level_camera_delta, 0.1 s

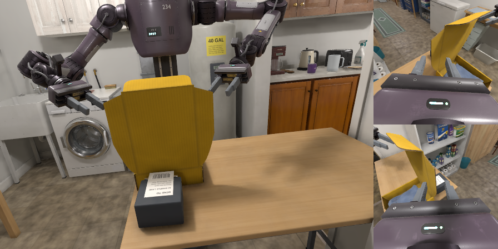R -284 143 584, 79 42 -44, -48 0 -88, 45. L 93 140 651, -57 42 -70, -77 1 63, 51. Base. Camera 436, -3 35 94, 100 8 0

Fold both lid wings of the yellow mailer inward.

R504503497 L498503494500501500500 B500500500
